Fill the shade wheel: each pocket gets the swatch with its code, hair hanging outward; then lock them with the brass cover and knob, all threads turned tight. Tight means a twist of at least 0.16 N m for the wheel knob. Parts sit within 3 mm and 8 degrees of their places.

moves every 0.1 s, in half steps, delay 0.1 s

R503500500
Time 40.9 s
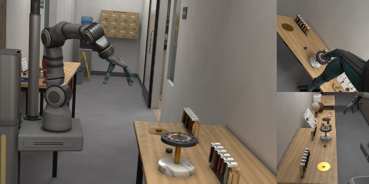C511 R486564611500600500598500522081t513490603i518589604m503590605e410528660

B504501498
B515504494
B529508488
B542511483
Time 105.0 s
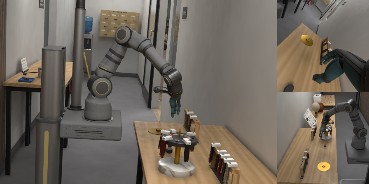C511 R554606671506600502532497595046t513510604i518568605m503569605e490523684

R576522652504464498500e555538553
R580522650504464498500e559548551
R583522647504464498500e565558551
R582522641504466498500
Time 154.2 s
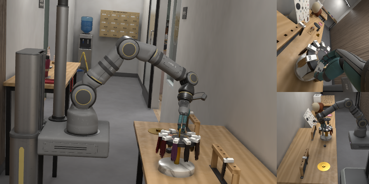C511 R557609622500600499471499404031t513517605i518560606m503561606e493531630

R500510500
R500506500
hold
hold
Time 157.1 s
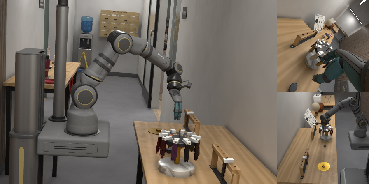C511 R552602646500600499506499400048t512509605i518569606m503570606e484526636

R480540650502428501500
R483544650502428501500
R484548648502428501500
R484552645503428500500
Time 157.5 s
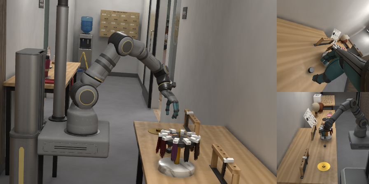C511 R549608671500600499547499411048t512509605i518569606m503570606e486529643

R484554645503428500500
R485558644503428500500
R486560642502428501500
R485562641502426501500e522556551
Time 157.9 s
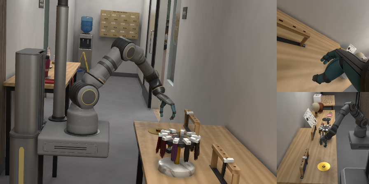C511 R546617697500600499579500439048t512509605i518569606m503570606e489535652

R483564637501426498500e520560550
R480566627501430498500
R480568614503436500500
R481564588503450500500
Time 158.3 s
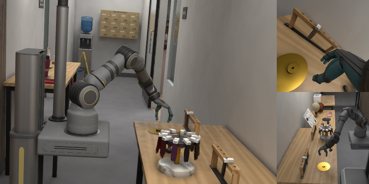C511 R543629723500600499598500482048t512509605i518569606m503570606e492545661

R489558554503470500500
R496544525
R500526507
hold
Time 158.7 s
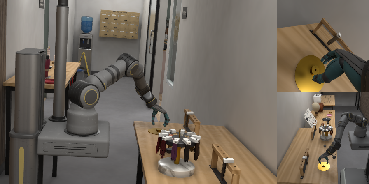C511 R541638735500600499600500504048t512509605i518569606m503570606e493553667

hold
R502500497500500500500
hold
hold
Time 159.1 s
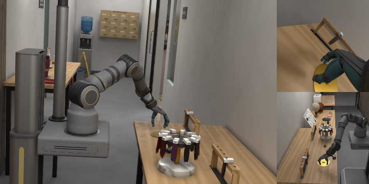C511 R541641736500600500600500504048t512509605i518569606m503570606e493554667

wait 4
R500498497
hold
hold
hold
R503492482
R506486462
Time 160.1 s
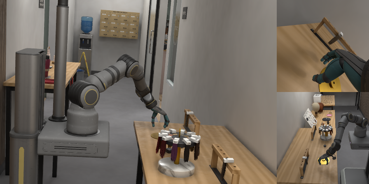C511 R541641736500600500600500504048t512509605i518569606m503570606e493554667

R511484431
R515490409
R516494405
R515498414
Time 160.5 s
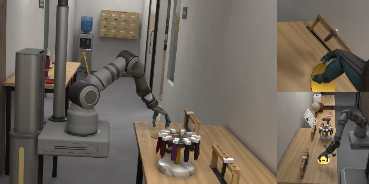C511 R542639729500600500600500504048t512509605i518569606m503570606e493547662

R508504439
R506512462
R503512482
hold
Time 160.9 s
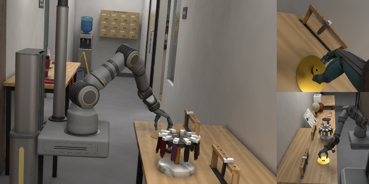C511 R544639715500600500600500504048t512509605i518569606m503570606e493542656

hold
hold
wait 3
R501512498t500506500i500496500m500494500
R503524500e512516504
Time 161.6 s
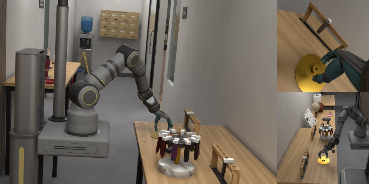C511 R544640714500600500600500504047t512509605i518569606m503570606e493542656

R502530501m500494500
R501526498t500504500i500494500m500494500
R498518499502500501500t500504500i500493500m500494500
Rt500504500i500493500m500494500
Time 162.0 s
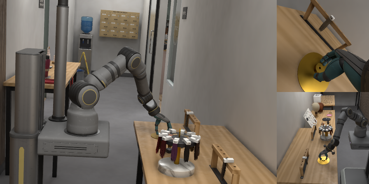C511 R544645714500600500600500504034t513516605i518563606m503562606e495545657

R501504498t500505499i500492499m500494499
Rt500505499i500492499m500494499
Rt500505500i500493500m500494500
Rt500502500i500498500m500499500
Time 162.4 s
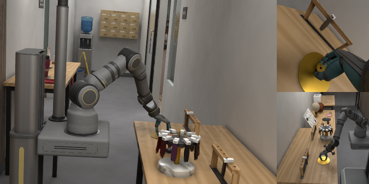C511 R544646715500600500600500504024t513519604i518556606m503555605e495545658

Rt501510498i499495498m500499499
Rt502516496i499492497m500497498
Rt502518495i499490497m500496498
R501498498i500489497m500493498
R501496498i500488497
R501492498
R500484497m501494498
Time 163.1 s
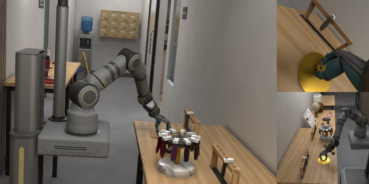C511 R544646715500600500600500504021t513521604i518555605m503555605e495545658

R502474497t501514496i499491497m501495498
R509452492t500512497i499493497
R518430483
R525400464500498500500t501514497i499492498
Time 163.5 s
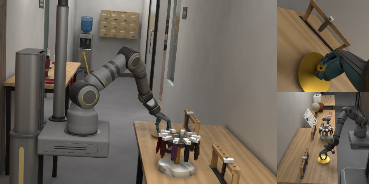C511 R545643714500600500600500504022t513520604i518554606m503555605e494543656

R529380442500496500500t501516496i499490497
R528370419500494500500t501517496i500489497m500494498
R526372402500492500500
R522380387500492500500
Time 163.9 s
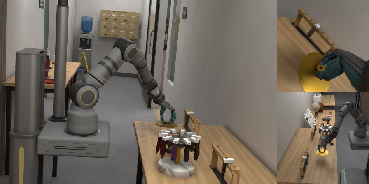C511 R549624706500600500600500506022t513520604i518555605m503555605e489532646

R520392376500490500500
R517404363499490502500
R515416356497490500500
R514428351497490500500
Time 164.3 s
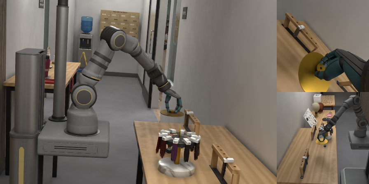C511 R552605686500600501599500512021t512521604i519554605m503555606e476521632

R512438347500488500500
R511450341500488500500
R511460338500486500500
R508472336498486499500
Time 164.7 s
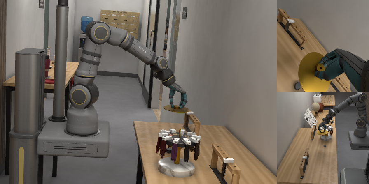C511 R553595664499600500599501517021t512521604i519554605m503555606e461517627

R505484336500486500500
R502498337500486500500
R501510338500486500500
R497526350498486499500
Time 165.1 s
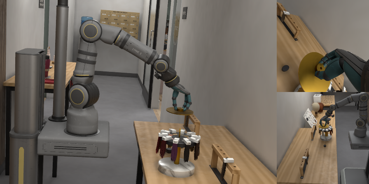C511 R554591633499600500597501525021t512521604i519554605m503555606e456516626

R492536370498486499500
R492540407
R493538442
R496528475
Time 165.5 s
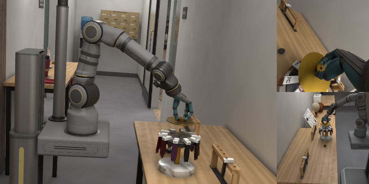C511 R553596610500600500595500532021t512521604i519554605m503555606e461517621

hold
R500504497
R501500498t502517495i498490497m501493497
hold
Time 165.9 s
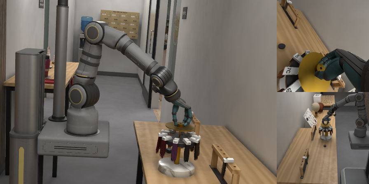C511 R552600607500600500594500533021t512521604i519554605m503555606e463517620

R501500498500498500500
hold
hold
hold
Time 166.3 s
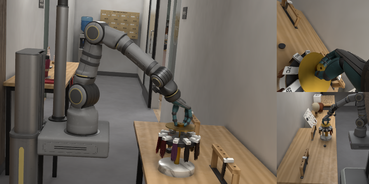C511 R552600607500600500594500534021t513521604i517555605m503555605e463517620

hold
hold
R502498501
R502500501
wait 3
R502502501
R502504501502500501500
R502508501
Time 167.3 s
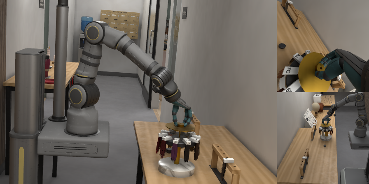C511 R552600607500600500594500534021t513521604i517555605m503555605e463518620

R502508501
R501510498
R500510500
R500510500
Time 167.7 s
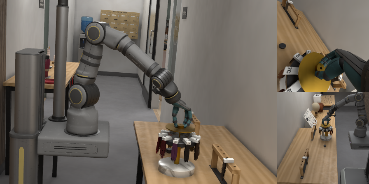C511 R552601607500600500594500534021t513521604i517555605m503555605e464518619

hold
R501504498
R501502498
hold
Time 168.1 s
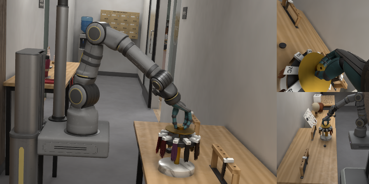C511 R552603607499600501594500534021t513521604i517555605m503555605e465518619

hold
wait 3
R500502500
R501504498503500500500
R501506498
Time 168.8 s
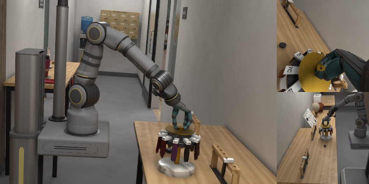C511 R552603607499600501594500534021t513521604i517555605m503555605e465518619

R501508498
R502510501
R500512500
R500510500
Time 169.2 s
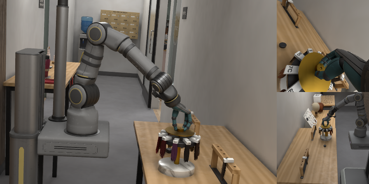C511 R552605607500600502594500534021t513521604i517555605m503555605e466518618

hold
hold
hold
R503504500
R503508500
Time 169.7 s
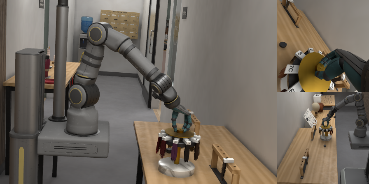C511 R552606607500600502594500534021t513521604i517555605m503555605e466518618

R501510498
R500506500
R500504500
Rt500517495i500490497
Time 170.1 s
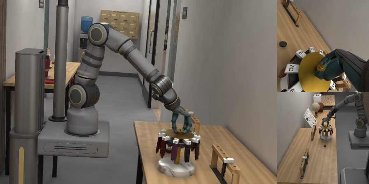C511 R552607607500600502594500534021t513521604i517555605m503555605e467519617

hold
hold
hold
hold
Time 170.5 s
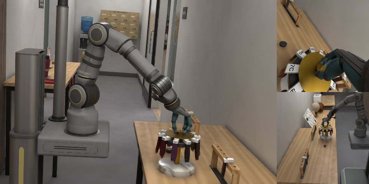C511 R552608607500600502594500534021t512521604i518554605m504555605e467519617

hold
R501500498t501509498i500495499m500496499
Rt501500500i500499500m500499500
R501502498t500499500i500501500m500501500
R500502500t500499500i500502500m500502500
Rt500499500i500502500m500503500
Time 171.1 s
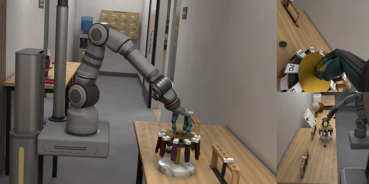C511 R552608607500600502594500534025t512518605i518556606m503556606e467519617

Rt500498500i500503500m500503500
Rt500492500i499511500m500510500
Rt500487499i499516499m500514499
Rt500487499i499516498m500515499
Rt500495500i499511498m500512499
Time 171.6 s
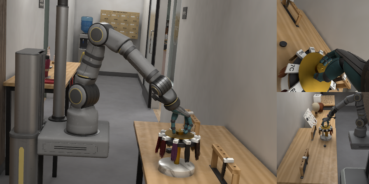C511 R552608607500600502594500534040t512512605i518565606m503564605e467519617

Rt500501500i500501500
Ri500496501m500501500
Rt501504500m500495501
Rm500494501
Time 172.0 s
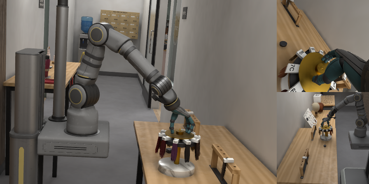C511 R552608607500600502594500534054t512507604i517573605m503576604e467519617

Rm500495501
Rt500505500i500497500m500499500
R501494498t500500501i501499500m500498500
R501480498t500499500
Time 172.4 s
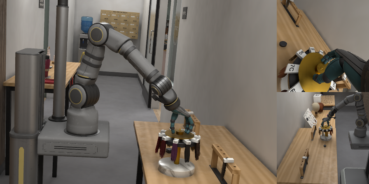C511 R552608607500600502594500534045t513512604i517569605m503571605e467519617

R500466510i500501500
R497456530
R491464563
R480480597
